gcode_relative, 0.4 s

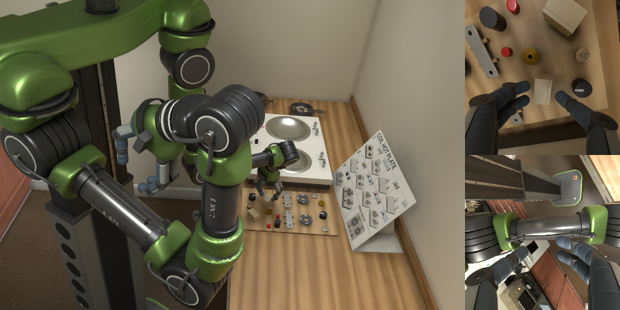R 304 -214 1597, -47 -1 -88, 88 0 -47, 40, tips 0 -29 145, 12 28 146, -12 28 146. L 242 544 915, 10 1 -99, -99 -9 -10, 36, tips 0 27 145, 12 -26 147, -12 -26 146. Base. Camera 689 -589 2049, -38 69 -62, 85 52 6

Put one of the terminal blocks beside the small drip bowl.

T1 G91 G1 X0.2 Y0.4 Z0.0 A0.0 B0.0 C0.0 S40.2
T2 G91 G1 X0.5 Y0.2 Z-10.7
